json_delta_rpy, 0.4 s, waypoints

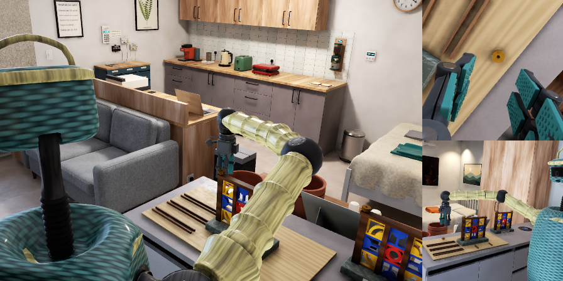R 925 -200 164, -2 0 -100, 97 -26 -2, 50. Base. Camera -429 -320 821, 93 12 -36, 15 -99 4

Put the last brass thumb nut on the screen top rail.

{"arm": {"position": {"x": 9.4, "y": -0.9, "z": -99.9}, "rotation": {"roll": 0.1, "pitch": -0.3, "yaw": 20.1}}}
